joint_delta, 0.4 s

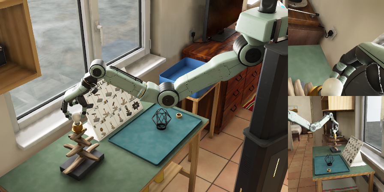R joints -58 51 69 2 -83 -2, 470 668 318, -1 0 -100, 49 87 -1, 37, tips 19 27 149, 31 84 150, 8 82 150, -13 50 68. Torso joints 704. Base. Camera -765 1050 1196, 72 -45 -53, -53 -85 0

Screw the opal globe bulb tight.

R434519458256457866485t501511498i500496500m500495498r500502499 B500500500
